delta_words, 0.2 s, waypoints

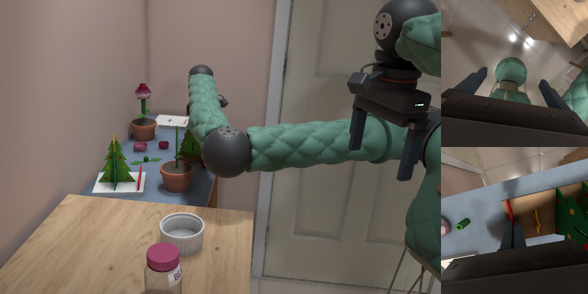R -50 533 1349, 0 100 0, -11 0 -99, 2. L 272 267 614, 0 100 0, -35 0 94, 110. Base. Camera 568, 2 39 92, 100 -5 0

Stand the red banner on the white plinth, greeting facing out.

R left 1 up 23 away 2 tipaway 0 close 2 L right 0 tipaway 0 B500500500
